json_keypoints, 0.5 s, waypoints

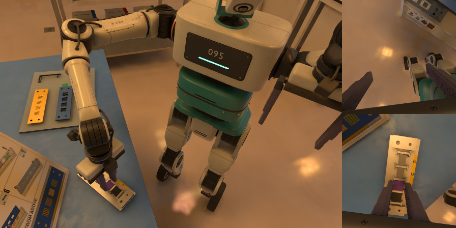R 524 -137 37, 0 0 -100, -100 10 0, 28. L 263 264 315, 0 0 -100, 0 -100 0, 128. Base. Camera 737 162 745, -61 -30 -74, -51 86 7
{"right": {"points": [523.8, -137.5, 156.8, 547.8, -139.5, 36.8, 499.9, -134.9, 36.8]}, "left": {"points": [263.0, 264.4, 434.8, 263.2, 190.3, 314.9, 263.0, 338.3, 314.8]}, "base": [0.0, 0.0, 0.000]}

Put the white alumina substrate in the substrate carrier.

{"right": {"points": [476.0, -212.3, 184.8, 501.8, -219.3, 64.7, 449.8, -204.3, 64.8]}, "left": {"points": [262.8, 264.2, 435.1, 262.9, 190.2, 315.1, 262.8, 338.2, 315.0]}, "base": [-0.1, 0.0, 0.000]}
